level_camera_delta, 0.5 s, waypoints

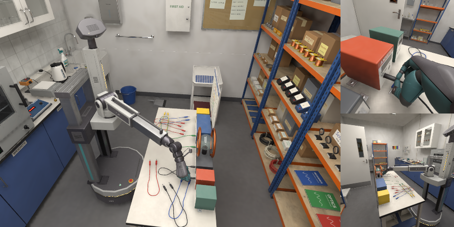R 136 1121 802, 48 88 -5, -12 0 -99, 0, tips 16 38 104, 20 53 102, 7 32 72, -8 28 66, -17 31 58. Base. Camera 1152, 0 59 81, 100 -1 0

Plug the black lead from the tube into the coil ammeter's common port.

R499503500500500501500t501500497i499504499m500501505r500501505l500501506 B500500500
